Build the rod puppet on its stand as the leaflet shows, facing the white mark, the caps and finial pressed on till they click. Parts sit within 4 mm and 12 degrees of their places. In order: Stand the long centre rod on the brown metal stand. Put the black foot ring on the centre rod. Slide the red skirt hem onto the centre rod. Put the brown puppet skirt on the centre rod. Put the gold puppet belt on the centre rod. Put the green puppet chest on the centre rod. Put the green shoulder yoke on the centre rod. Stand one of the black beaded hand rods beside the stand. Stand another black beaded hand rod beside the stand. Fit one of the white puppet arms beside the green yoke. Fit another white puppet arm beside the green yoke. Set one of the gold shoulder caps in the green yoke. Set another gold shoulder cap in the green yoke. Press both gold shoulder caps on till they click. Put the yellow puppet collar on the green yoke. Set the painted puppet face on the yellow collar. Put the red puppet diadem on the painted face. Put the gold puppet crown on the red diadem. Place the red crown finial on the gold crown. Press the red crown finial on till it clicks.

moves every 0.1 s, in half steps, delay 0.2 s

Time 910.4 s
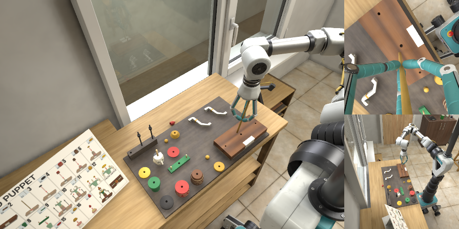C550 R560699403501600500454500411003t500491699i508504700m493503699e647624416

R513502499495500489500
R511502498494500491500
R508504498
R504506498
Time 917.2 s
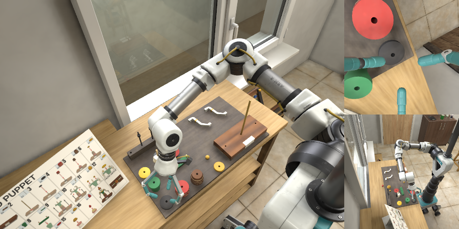C550 R477724330489593464472463412057t500465680i530518680m470518680e548627412

hold
Ri497498502m503498502
Ri497498502m503498502
Ri497498502m503498502
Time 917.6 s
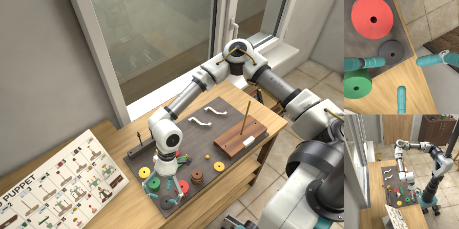C550 R477724330489593464472463412052t500465680i527516682m473516682e548627412

Ri497498502m503498502
Ri497498502m503498502
Ri497498502m503498502
Ri497498502m503498502
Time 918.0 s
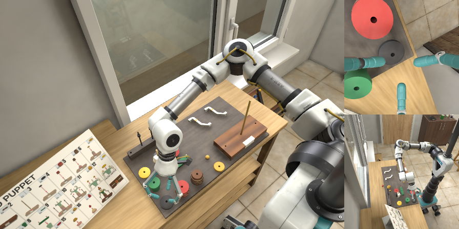C550 R477724330489593464472463412047t500465680i524513685m476513685e548627412

Ri497498502m503498502
Ri498499502m502499502
Ri500500502m500500502
Ri501501502m499501502
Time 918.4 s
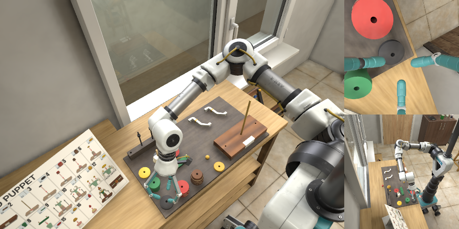C550 R477724330489593464472463412041t500465680i520511688m480511688e548627412

Ri502502502m498501502
R501510498i504503503m496502503
R501528498i504502503m496502503
R500550500i504502503m496503503
R500564500i504502503m496503503
R500562500i504502503m496503503
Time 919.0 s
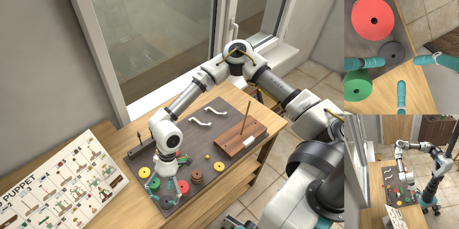C550 R477727330489593464472463412050t500465680i526515693m474515693e547629412

R501550496i504502503m496502503
R501532496500500500500i504503503m496502503
Ri505503503m495502503
R499506497i505503502m495503502
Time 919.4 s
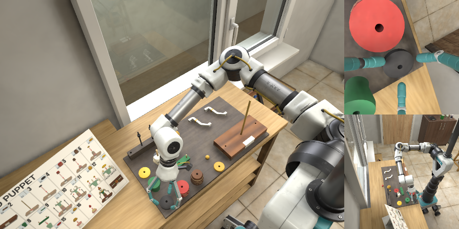C550 R477735331489593464472463412058t500465680i531518697m469518697e546634412

hold
R499500497
hold
Ri490494501m509495501
Ri492495501m508495501
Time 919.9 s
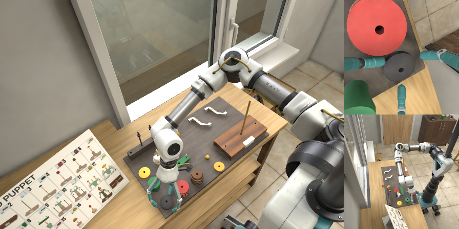C550 R477737330489593464472462412066t500465680i536521699m464521699e545635412

Ri491495501m509495501
Ri491495500m509495500
Ri490494500m510494500
Ri489494499m510494499
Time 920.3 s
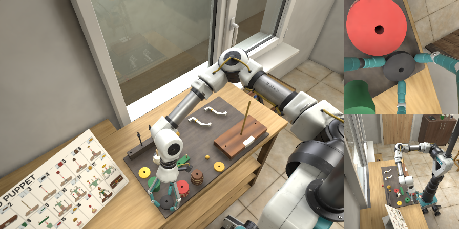C550 R477737330489593464472462412050t500465680i526515701m474515700e545635412

Rm511493498
Rt500503499i492495498
Ri494494498m508494498
hold
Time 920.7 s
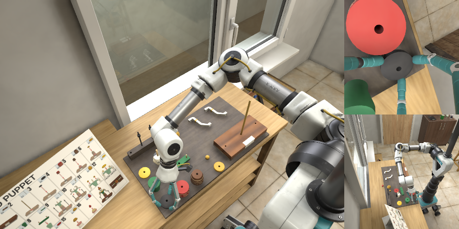C550 R477737330489593464472462412047t500463681i523514701m478513701e545635412

Ri495494498m507494498
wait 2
R501476498
R504452501
R521420516
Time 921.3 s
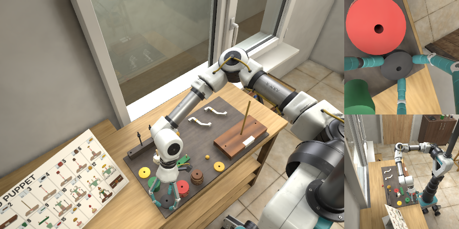C550 R477736330489593464472462412047t500463680i523513701m478513701e545635412

R545402537
R574396563500504500500
R594394579500506500500
R608400590500508500500
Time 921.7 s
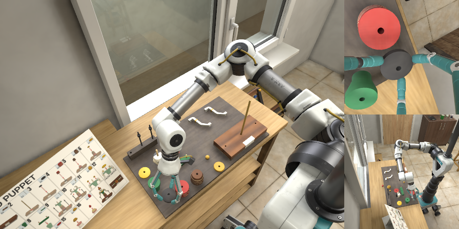C550 R482723335488593464472462412047t500462680i524512701m478512701e554627416

R615402595498508499500e676454549
R618406597499508497500e679466537
R618406597499508497500e689474526
R618408597499508497500
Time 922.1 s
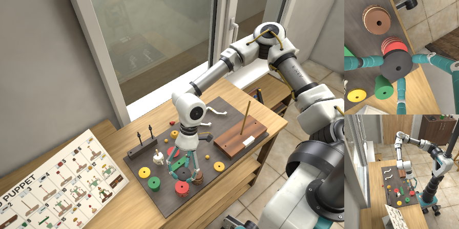C550 R499707351486592465468462413047t500462680i524512701m478512701e581619424

R617408599501508498500
R617408599501508498500
R618406597501508498500
R618408597499508497500
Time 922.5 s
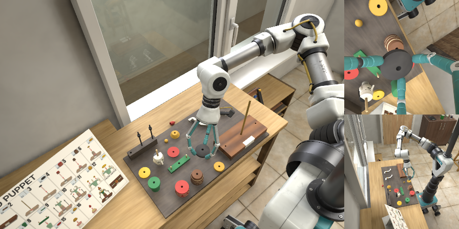C550 R518693367484592465463462415047t500462680i524512701m478512701e611617426

R615408597499508497500e652526461
R614410596499508497500e637526456
R610414591
R599426582499506497500
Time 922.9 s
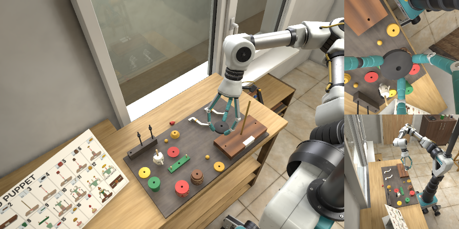C550 R537678383482592466459462417047t500462680i524512701m478512701e637621420

R584438572
R565456557
R549472542
R531486523
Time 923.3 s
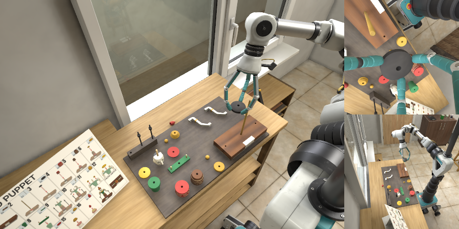C550 R551668395481592466457461418047t500462680i524512701m478512701e650625414

hold
hold
hold
hold
